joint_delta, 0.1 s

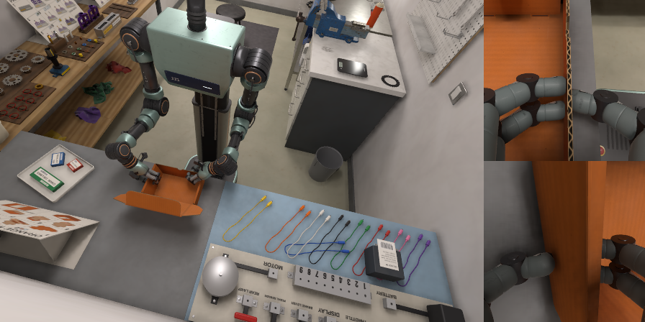R joints 1 -5 100 21 -101 -89, 416 -106 875, -2 44 -90, -5 90 44, 20, tips 0 -16 126, 12 20 129, -12 21 129. L joints -18 -5 111 44 -91 2, 331 43 895, 5 -75 -66, -100 -4 -3, 0, tips 0 10 129, 12 -5 130, -12 -5 130. Torso joints 824. Base. Camera 863 343 1914, -56 -7 -83, -27 96 10

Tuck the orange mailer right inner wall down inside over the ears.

R500556465634534506486t500510495i500487495m500489495 L502499499499496499500t500485489i500513492m500513492 B500500500
